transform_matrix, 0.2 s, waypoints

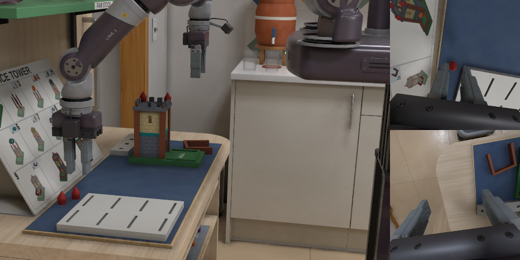R 420 -254 209, 0 0 -100, -3 100 0, 94. L 572 325 75, 0 -1 -100, -100 -2 0, 24. Base. Camera 112 1452 467, 18 -95 -25, -98 -19 2
right matrix: -0.999 -0.034 -0.003 0.420 -0.034 0.999 -0.002 -0.254 0.003 -0.002 -1.000 0.209; gripper: 0.094
left matrix: 0.024 -1.000 -0.001 0.572 -1.000 -0.024 -0.008 0.325 0.008 0.002 -1.000 0.075; gripper: 0.024
base: 0.000 0.000 0.000

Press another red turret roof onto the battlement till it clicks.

right matrix: -0.999 -0.034 -0.004 0.420 -0.034 0.999 -0.002 -0.255 0.004 -0.002 -1.000 0.209
left matrix: 0.047 -0.999 -0.001 0.575 -0.999 -0.047 0.000 0.332 0.000 0.001 -1.000 0.065
